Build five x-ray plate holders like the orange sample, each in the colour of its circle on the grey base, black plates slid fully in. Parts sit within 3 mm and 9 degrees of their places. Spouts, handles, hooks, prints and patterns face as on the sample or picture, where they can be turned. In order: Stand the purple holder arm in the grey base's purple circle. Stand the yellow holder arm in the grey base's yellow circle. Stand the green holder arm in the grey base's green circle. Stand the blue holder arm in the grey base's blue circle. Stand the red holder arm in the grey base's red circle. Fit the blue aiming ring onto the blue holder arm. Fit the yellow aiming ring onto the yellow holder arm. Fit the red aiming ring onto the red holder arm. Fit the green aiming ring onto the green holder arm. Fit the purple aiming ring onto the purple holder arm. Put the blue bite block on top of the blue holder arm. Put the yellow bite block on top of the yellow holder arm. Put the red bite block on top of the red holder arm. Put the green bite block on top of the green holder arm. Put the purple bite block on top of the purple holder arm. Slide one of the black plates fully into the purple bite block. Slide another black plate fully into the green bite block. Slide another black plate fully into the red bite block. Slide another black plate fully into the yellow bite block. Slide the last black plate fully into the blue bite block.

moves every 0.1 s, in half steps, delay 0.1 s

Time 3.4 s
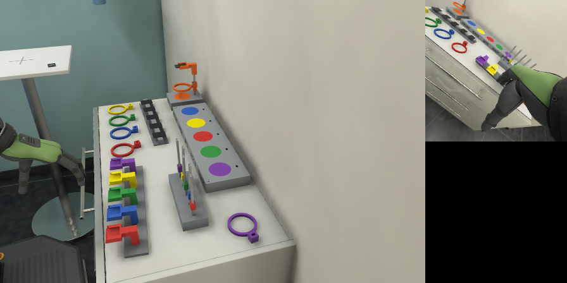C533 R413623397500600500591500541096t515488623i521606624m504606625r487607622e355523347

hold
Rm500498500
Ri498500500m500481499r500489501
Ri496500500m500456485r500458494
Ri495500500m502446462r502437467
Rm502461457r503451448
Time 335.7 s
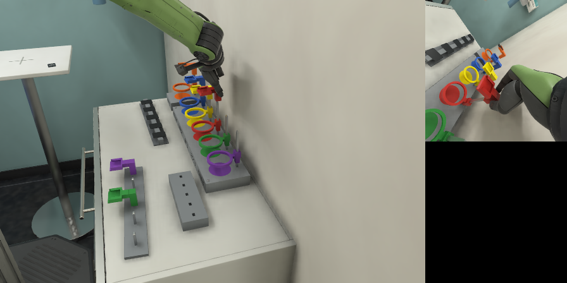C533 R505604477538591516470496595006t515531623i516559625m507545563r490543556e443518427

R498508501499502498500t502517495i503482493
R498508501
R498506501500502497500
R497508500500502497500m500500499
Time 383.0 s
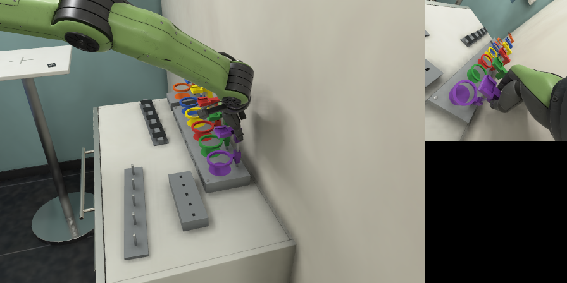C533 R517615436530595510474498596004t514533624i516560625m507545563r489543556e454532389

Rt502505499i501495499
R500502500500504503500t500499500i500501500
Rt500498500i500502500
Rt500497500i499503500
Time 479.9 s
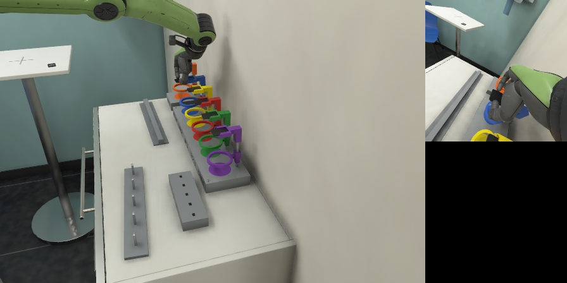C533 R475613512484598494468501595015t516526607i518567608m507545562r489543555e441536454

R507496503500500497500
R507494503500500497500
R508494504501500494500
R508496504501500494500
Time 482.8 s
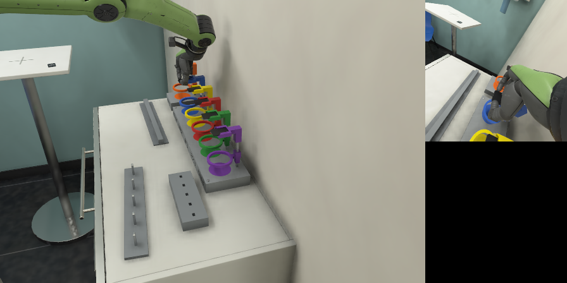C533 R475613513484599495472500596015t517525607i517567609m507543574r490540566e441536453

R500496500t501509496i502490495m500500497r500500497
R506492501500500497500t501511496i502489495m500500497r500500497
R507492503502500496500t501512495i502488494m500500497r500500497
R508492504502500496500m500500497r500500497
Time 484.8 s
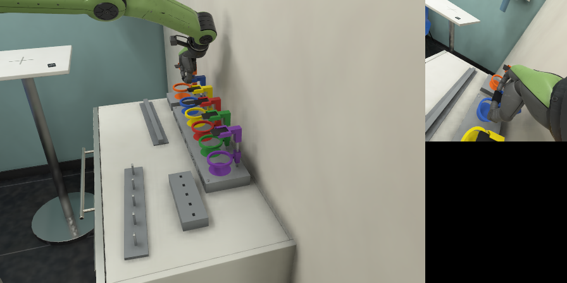C533 R479612514489599497472500596020t517522607i517569608m507544563r490542556e441536454

Rr500499505
Rm500500506r500499506
Rt500501500m500500505r500500505
Ri500500499m500500504
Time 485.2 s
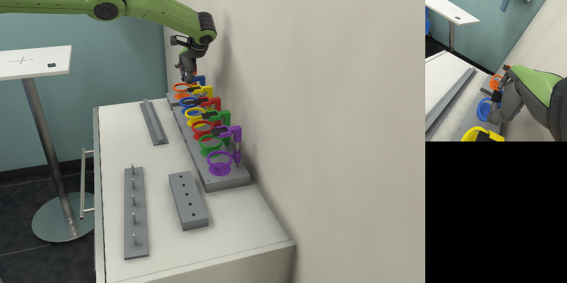C533 R479612514489599497472500596022t516521607i516573608m507543570r490540562e441536454

Rr500500502
Rm500500501
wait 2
R494492499498498504500
R486482498497494509500
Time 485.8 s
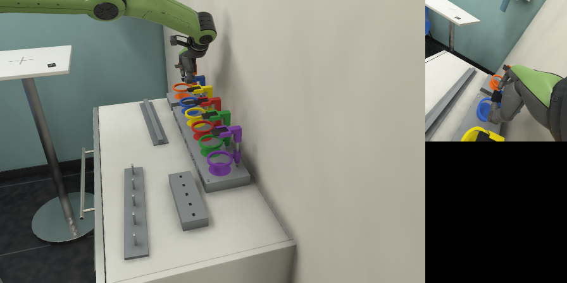C533 R478612514489599496471500596021t516521607i517573607m507543574r490540566e441536454

R471474493494490516500
R457468491492486523500t500497500i500503500
R449462487489484527500
R445460484488484528500
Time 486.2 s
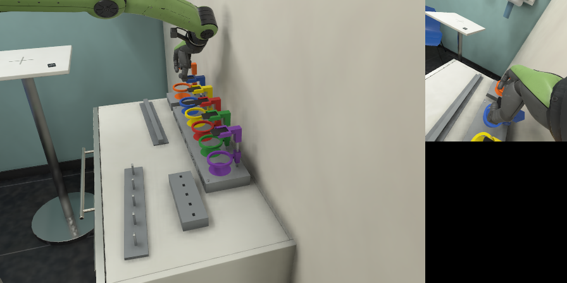C533 R472607512479597491465501594022t516521607i517573607m507543574r490540566e441534456

R443460484486484529500
R444462483488484528500
R453468484490486524500
R463474489491488518500
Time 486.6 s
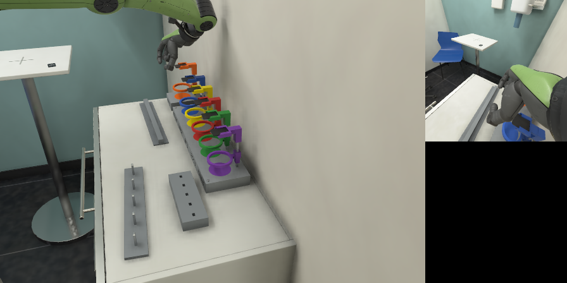C533 R460598509461590479454500589026t517519607i517576607m507543574r490540566e440533458

R479486495
hold
hold
R499500498500500500500
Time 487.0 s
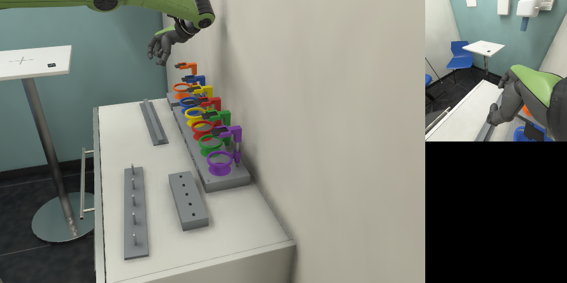C533 R455595507455585473449500586026t517519607i517576607m507543574r490540566e439532459

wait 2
R499498498
R499490498e500490500
R500474500e500474500
R499458498500500500500e500462500
R497448500e500456503
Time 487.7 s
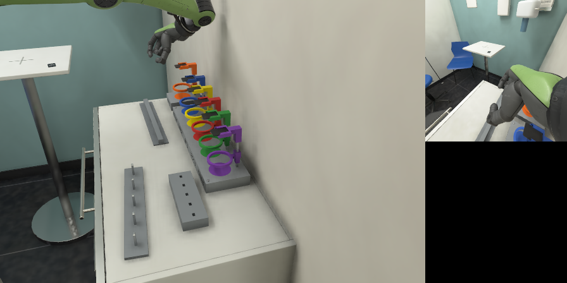C533 R455592507455585473449500586026t517519607i517576607m507543574r490540566e439529459

R497446500e500454503
R497450500e498454501
R499460498e500458500
R499474498e500466497
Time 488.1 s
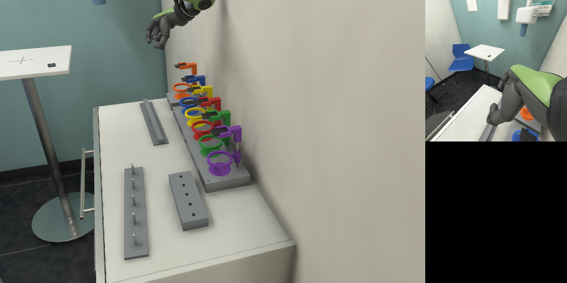C533 R455581507455585473448500586026t517519607i517576607m507543574r490540566e439519459

hold
hold
hold
hold
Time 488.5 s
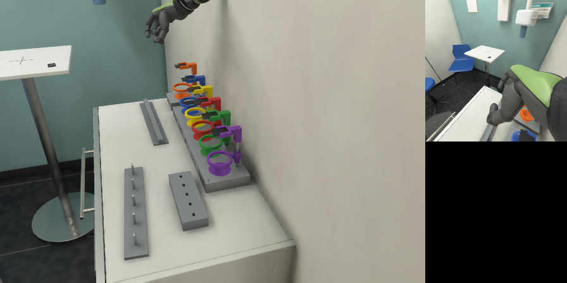C533 R455578507455585473449500586026t517519607i517576607m507543574r490540566e439515459

hold
R511514492502502496500t500501500i500499500
R526530485506506491500t500504499i500496499m500500499r500500499
R541546474509508484500t500501500i500499500m500500501r500500501
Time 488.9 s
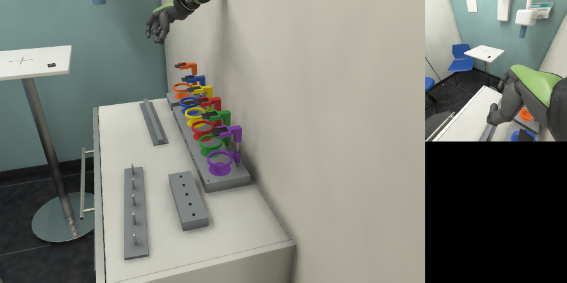C533 R456579506456586474449500586026t517519607i517575607m507543574r490540566e440515458

R552558469511510480500r500500501
R556564466511512478500
R556564466512512475500
R555564467511510473500
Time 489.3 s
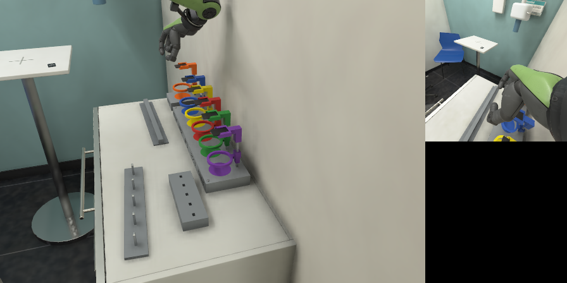C533 R467591500466593483456500590024t517520607i517574607m507543574r490540567e442520452

R554562470509510472500
R548554474509512474500
R541544481508512480500
R529532492506510484500
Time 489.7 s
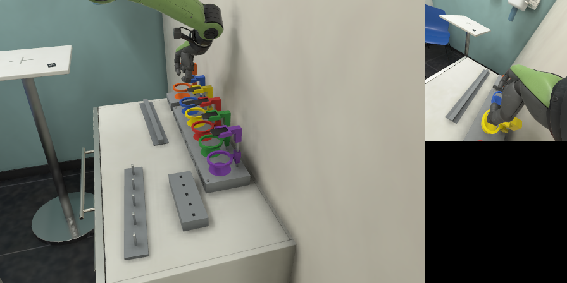C533 R479605494484598493464501593024t517520607i517574607m507543575r490540567e443525445

R517520500505508489500
R507508503
hold
hold
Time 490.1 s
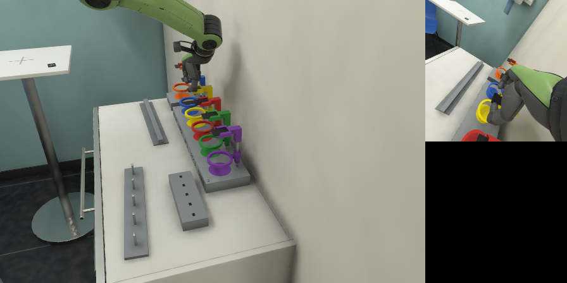C533 R483610493492600497470500595024t517520607i517574607m507543575r490540567e443527442

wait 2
R501504502502502499500t500501500i500499500r500500499
R501510502502504499500t500504499i500496499m500500498r500500498
R500516500502504496500t500504500i500495501m499500500r500500499
R500516500501502494500t500504500i500496501
